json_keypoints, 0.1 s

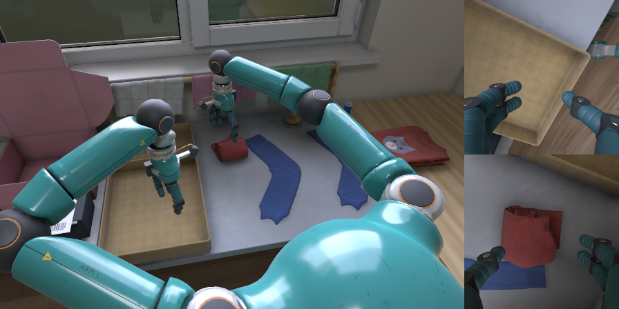R 681 -129 85, -4 -2 -100, 100 2 -4, 95, tips 0 -57 146, 12 56 147, -12 55 147. L 446 159 138, -1 0 -100, -100 0 1, 52, tips 0 35 145, 12 -34 146, -12 -34 147. Base. Camera -66 301 721, 64 -39 -65, -52 -85 0
{"right": {"points": [685.7, -127.4, 205.0, 623.9, -130.6, 87.3, 738.4, -128.0, 82.9], "thumb": [0.0, -56.6, 145.9], "index": [11.5, 55.5, 146.5], "middle": [-11.5, 54.7, 146.9]}, "left": {"points": [446.6, 159.2, 257.6, 409.9, 159.3, 137.9, 481.6, 159.5, 137.4], "thumb": [0.0, 35.1, 145.4], "index": [11.5, -33.8, 146.4], "middle": [-11.5, -33.8, 146.6]}, "base": [0.0, 0.0, 0.000]}

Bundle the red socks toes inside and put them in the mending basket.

{"right": {"points": [679.1, -127.9, 209.1, 618.3, -130.5, 90.6, 733.6, -127.9, 87.6], "thumb": [0.0, -57.0, 145.9], "index": [11.5, 55.1, 147.0], "middle": [-11.5, 55.1, 146.9]}, "left": {"points": [446.7, 159.2, 257.6, 409.7, 159.4, 137.8, 481.8, 159.6, 137.3], "thumb": [0.0, 35.3, 145.4], "index": [11.5, -34.1, 146.4], "middle": [-11.5, -34.1, 146.7]}, "base": [0.0, -0.1, 0.000]}
